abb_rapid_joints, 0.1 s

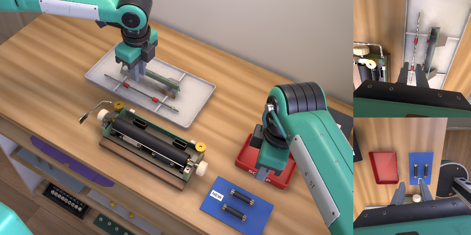R joints 126 66 -124 112 -77 84 121, 514 -382 158, -1 1 -100, -98 -17 1, 34. L joints 92 17 -92 83 92 -89 -27, 629 11 101, 0 0 -100, 100 -6 0, 18. Torso joints 565. Base. Camera 102 -382 812, 52 27 -81, 51 -86 5
T_ROB_R: MoveAbsJ [125.8,66.2,-123.9,112.0,-77.2,84.5,121.1], vmax, fine, tool0;
T_ROB_R: g_MoveTo 33.7;
T_ROB_L: MoveAbsJ [91.8,16.6,-91.5,83.2,91.6,-88.7,-26.7], vmax, fine, tool0;
T_ROB_L: g_MoveTo 17.8;
Set_torso [565.5];
Set_base [0.0,0.0,0.0];

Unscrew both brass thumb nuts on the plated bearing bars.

T_ROB_R: MoveAbsJ [125.8,66.1,-123.9,112.0,-77.2,84.4,121.1], vmax, fine, tool0;
T_ROB_L: MoveAbsJ [92.4,17.3,-90.2,85.9,92.2,-90.3,-40.6], vmax, fine, tool0;
T_ROB_L: g_MoveTo 33.8;
Set_base [0.1,-0.1,0.0];
